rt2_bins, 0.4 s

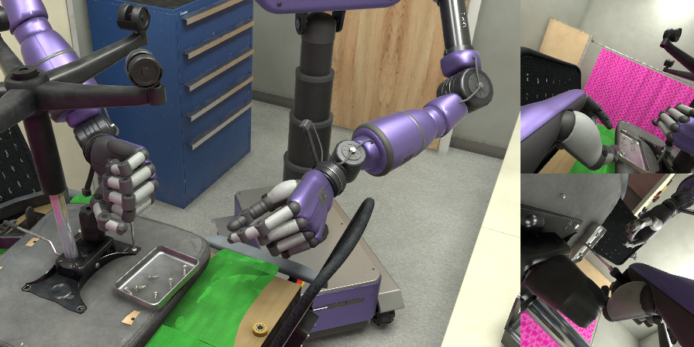R 661 -722 926, 88 -47 7, 48 87 -8, 0, tips 61 113 179, 36 73 111, 10 70 112, -17 66 102, -39 65 96. L 657 -432 831, -8 -91 -41, -97 17 -19, 25, tips 26 -46 217, 36 -118 220, 3 -76 130, -18 -71 115, -37 -69 104. Camera 1647 -705 1605, -81 26 -52, 29 96 2

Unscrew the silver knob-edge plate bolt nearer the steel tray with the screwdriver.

0 135 168 137 130 124 146 255 128 128 128 127 128 128 128 128 128 128 128 128 128 128 128 110 109 133 106 144 124 216 128 128 128 128 128 128 128 128 128 128 128 128 128 128 128
